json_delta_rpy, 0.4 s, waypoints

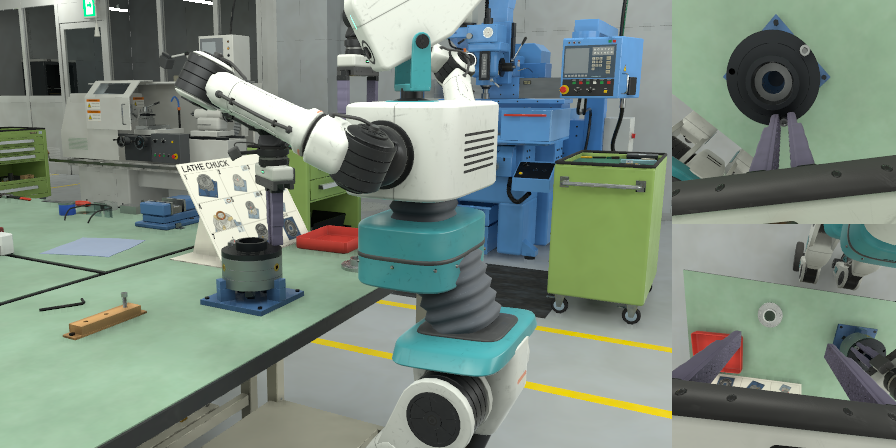R 325 -260 1172, 0 0 -100, 0 100 0, 128. L 394 0 933, 0 -1 -100, 81 -59 0, 12. Base. Camera -457 1191 1256, 49 -85 -20, -86 -50 0

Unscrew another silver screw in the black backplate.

{"right": {"position": {"x": 0.1, "y": 0.3, "z": 0.1}}, "left": {"position": {"x": -0.1, "y": 0.0, "z": 1.1}, "rotation": {"roll": 0.2, "pitch": 0.2, "yaw": 30.2}, "grip": 0.21}, "base": {"forward": -0.1, "left": 0.0, "turn_left": 0.0}}
